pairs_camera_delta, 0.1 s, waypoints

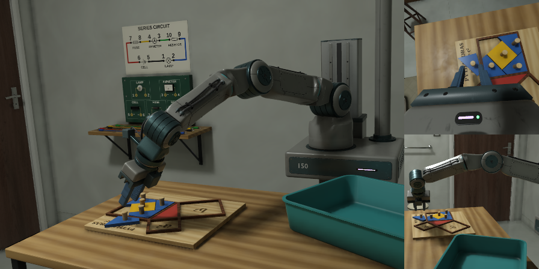R -185 162 1153, -42 78 47, 56 -19 81, 32. Base. Camera 443, -6 -98 -18

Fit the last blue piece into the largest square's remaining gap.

position x=-4 y=+6 z=+4 rotation rx=+0.2 ry=+2.9 rz=+0.5 | base forward=+0 left=+0 turn_left=+0.0
